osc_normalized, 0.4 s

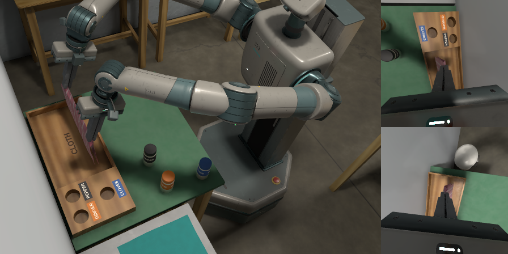R 799 -222 187, 30 0 -95, -95 1 -30, 2. L 802 10 186, 30 0 -96, 96 0 30, 2. Camera 966 669 1212, -37 -45 -81, -86 48 13

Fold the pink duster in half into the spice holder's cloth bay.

[0.471, -0.001, -0.062, 0.005, -0.188, 0.004, 1.00, 0.469, -0.005, -0.060, 0.005, -0.204, 0.000, 1.00]
